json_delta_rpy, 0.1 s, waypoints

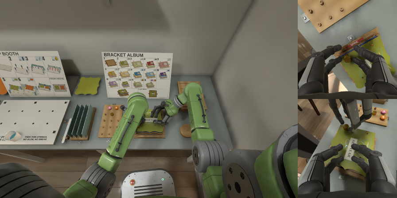R 420 -75 77, -18 68 -71, 97 25 0, 20, tips 19 -18 147, 18 18 147, -18 18 146, -18 -18 146. L 400 42 71, 9 11 -99, 80 -59 0, 28, tips 18 22 147, 18 -22 147, -18 -22 147, -18 22 146. Base. Head -5 57. Camera 100 -6 780, 54 -5 -84, -9 -100 0

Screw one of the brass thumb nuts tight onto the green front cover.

{"right": {"position": {"x": -1.3, "y": 0.2, "z": -5.8}, "rotation": {"roll": 0.0, "pitch": 0.1, "yaw": 0.0}, "thumb": {"thumb_x": 0.0, "thumb_y": -0.1, "thumb_z": 0.0}, "index": {"index_x": 0.0, "index_y": 0.5, "index_z": -0.4}, "middle": {"middle_x": 0.0, "middle_y": 0.7, "middle_z": 0.0}, "ring": {"ring_x": 0.0, "ring_y": -1.0, "ring_z": 1.0}}, "left": {"position": {"x": -3.0, "y": 2.0, "z": 0.1}, "rotation": {"roll": 0.1, "pitch": 0.1, "yaw": 16.2}, "thumb": {"thumb_x": 0.0, "thumb_y": 0.1, "thumb_z": 0.0}, "index": {"index_x": 0.0, "index_y": -0.6, "index_z": -0.1}, "middle": {"middle_x": 0.0, "middle_y": -0.3, "middle_z": 0.1}, "ring": {"ring_x": 0.0, "ring_y": -0.4, "ring_z": 0.1}}, "base": {"forward": 0.3, "left": 0.0, "turn_left": 0.0}}
